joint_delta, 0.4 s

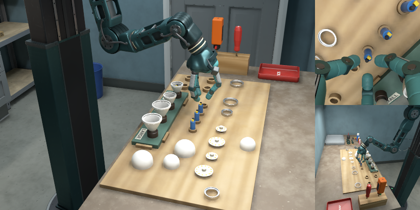R joints -2 7 107 13 -76 162, 476 38 87, 0 0 -100, -93 -37 0, 27, tips 0 -22 152, 19 11 153, -19 11 152. Torso joints 780. Base. Camera 972 -962 642, -49 73 -47, 84 55 -3

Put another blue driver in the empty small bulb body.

R500492477502531492500i500500500m500499500 B500500500
